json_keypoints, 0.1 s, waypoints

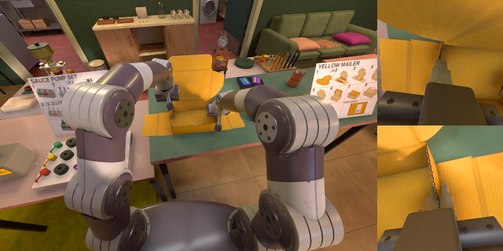R 544 -134 24, 55 5 -83, 8 -100 -1, 6. L 541 76 83, 28 -1 -96, 5 -100 3, 0. Base. Head 0 49. Camera 35 -16 528, 65 1 -76, 0 -100 -1
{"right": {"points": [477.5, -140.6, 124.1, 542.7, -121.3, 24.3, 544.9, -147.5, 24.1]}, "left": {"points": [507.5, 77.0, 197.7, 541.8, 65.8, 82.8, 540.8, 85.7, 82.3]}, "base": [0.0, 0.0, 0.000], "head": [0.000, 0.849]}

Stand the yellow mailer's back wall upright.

{"right": {"points": [478.1, -140.3, 122.7, 544.0, -124.7, 23.1, 545.5, -144.6, 23.0]}, "left": {"points": [505.5, 90.4, 216.0, 538.7, 79.7, 100.7, 537.6, 99.9, 100.3]}, "base": [0.0, 0.7, -0.001], "head": [-0.006, 0.849]}
